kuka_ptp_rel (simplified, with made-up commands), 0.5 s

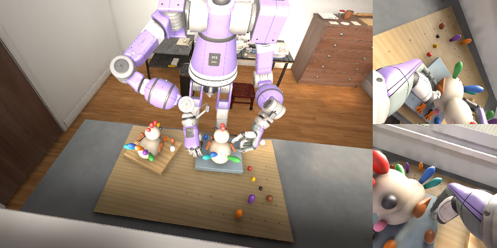R joints 74 38 -101 112 11 -57 108, 419 -17 43, 0 33 -94, 100 -1 0, 0, tips 13 45 120, 20 51 123, 7 44 71, -10 40 63. L joints 1 13 5 118 47 -69 84, 383 123 77, 26 -93 -27, -49 -37 79, 8, tips 15 -31 123, 15 -62 125, 6 -45 63, -10 -43 56. Torso joints 498. Base. Camera 911 -11 728, -69 -10 -72, -14 99 0

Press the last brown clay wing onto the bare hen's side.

R: PTP_REL {A1 -0.05, A2 0.08, A3 -0.01, A4 0.12, A5 -0.11, A6 -0.03, A7 0.06}
R: SET_thumb({thumb_x -1.1, thumb_y -12.7, thumb_z 5.7})
R: SET_index({index_x -2.1, index_y 12.8, index_z 6.3})
R: SET_middle({middle_x 0.0, middle_y 0.1, middle_z -0.3})
R: SET_ring({ring_x 0.0, ring_y 0.2, ring_z -0.4})
L: PTP_REL {A1 -0.11, A2 -0.03, A3 -0.02, A4 0.12, A5 -0.06, A6 0.03, A7 0.01}
L: GRIP(0.0)
